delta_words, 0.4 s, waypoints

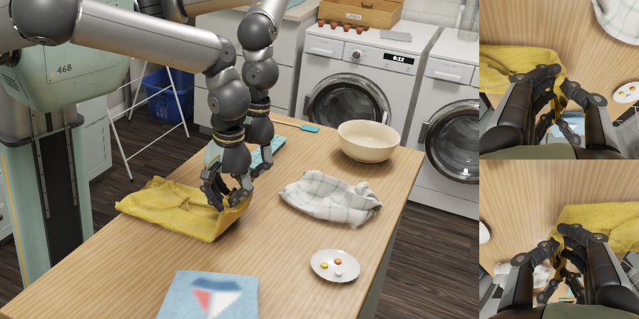R 12 603 882, 4 99 10, -93 0 37, 1, tips 0 -8 143, 23 6 145, 0 11 147, -23 7 145. L 55 604 984, -4 99 -9, 92 0 -38, 1, tips 0 8 143, 23 -6 145, 0 -12 147, -23 -5 145. Base. Camera 708, 3 50 87, 100 -6 0

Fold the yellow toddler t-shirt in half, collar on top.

R left 45 up 21 away 17 tipnear 1 tipright 2 close 1t500505498i500500500m500494498r500498500 L left 44 up 21 away 18 ccw 1 tipright 2 close 1t500496498i500500500m500505498r500500499 B500500500
